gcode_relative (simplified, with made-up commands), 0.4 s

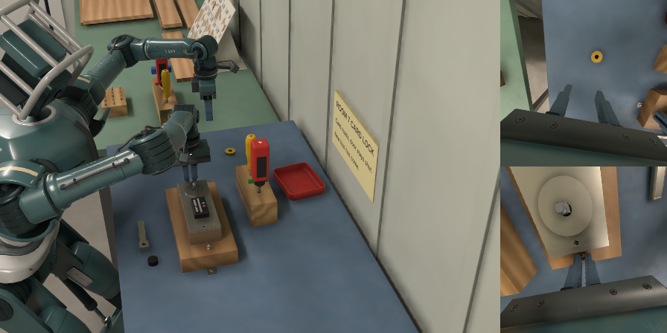R 357 145 902, 0 0 -100, -96 -28 0, 8. L 383 408 976, 0 1 -100, 15 -99 -1, 44. Base. Camera 622 -1318 1932, -6 83 -55, 100 5 -2

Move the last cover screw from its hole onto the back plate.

T1 G91 G1 X-0.1 Y0.1 Z1.6 A0.0 B0.0 C0.0 S20.4
